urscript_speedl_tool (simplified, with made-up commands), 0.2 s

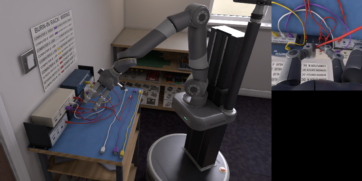R -205 637 989, -63 77 6, -9 1 -100, 4, tips 0 -13 174, 30 124 157, 0 14 178, -30 126 156. Base. Camera 756, 1 52 85, 100 -3 0

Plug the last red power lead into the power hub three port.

speedl(in_tool([0.018, -0.037, 0.062, 0.05, -0.32, 0.05]), a=5)
rq_move(255)
set_thumb([0.000, 0.000, 0.000])
set_index([0.000, 0.000, 0.000])
set_middle([0.000, 0.000, 0.000])
set_ring([0.000, 0.000, 0.000])
set_base([0.000, 0.000, 0.00])
